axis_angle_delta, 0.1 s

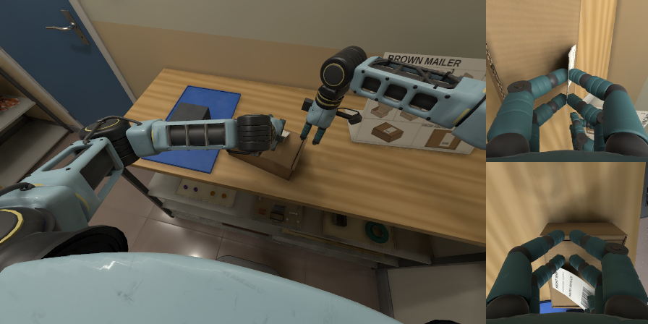R 534 -98 989, 2 0 -100, -97 24 -2, 5, tips 19 -10 131, 19 11 131, -19 10 131, -19 -10 131. L 514 17 996, 69 -17 -71, 69 -16 71, 0, tips 19 8 129, 19 -5 128, -19 -6 128, -19 6 128. Base. Head 14 57. Camera 122 16 1427, 52 13 -84, 24 -97 0

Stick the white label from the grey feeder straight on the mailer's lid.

right position: 0.0 0.0 0.0; rotation: -0.97 -0.26 -0.05 0.1; gripper: 0.5; thumb: 0.0 0.0 0.0; index: 0.0 0.1 -0.1; middle: 0.0 0.0 0.0; ring: 0.0 0.0 0.0
left position: -1.2 0.3 -1.9; rotation: 0.17 0.99 0.02 0.1; thumb: 0.0 -0.3 -0.1; index: 0.0 0.3 -0.1; middle: 0.0 0.5 -0.2; ring: 0.0 -0.7 -0.3
base: 0.0 0.0 0.0
